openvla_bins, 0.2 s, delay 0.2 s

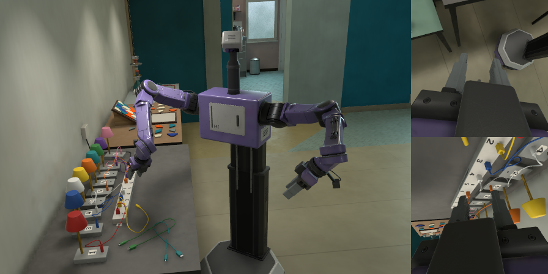R -328 174 1670, -37 64 68, -77 19 -60, 40. L 293 187 1260, -54 63 55, 39 -39 83, 40. Base. Camera 1757, -4 -93 -36

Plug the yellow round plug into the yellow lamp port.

129 156 141 147 120 136 108 128 128 128 128 128 128 109 128 128 128
